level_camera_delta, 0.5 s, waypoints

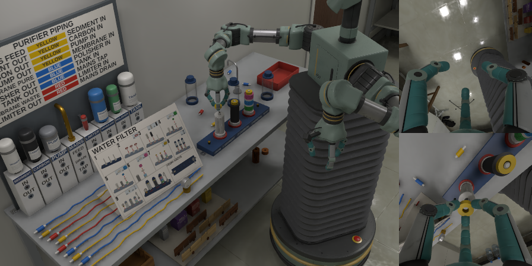R 18 1020 1540, 0 100 0, 87 0 -49, 26, tips 0 -20 146, 19 10 146, -18 11 146. L 349 896 1018, -1 100 0, -84 -1 55, 69, tips 0 43 147, 37 -21 147, -37 -21 147. Base. Camera 2017, -4 60 80, 100 6 0

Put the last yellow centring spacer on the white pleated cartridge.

R502509494500500500485t500509496i488493494m512493494 L500499502500500500501t500500500i500500500m500500500 B500500500
